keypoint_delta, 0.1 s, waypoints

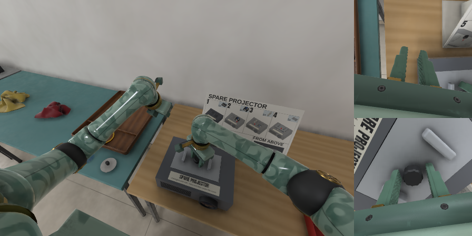R 86 556 313, 0 100 1, -54 -1 84, 42. L -53 436 475, 26 86 43, 85 0 -53, 19. Base. Camera 670, 0 70 71, 100 0 0

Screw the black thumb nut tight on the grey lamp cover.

R499499499525500533474501469 L500500499 B500500500
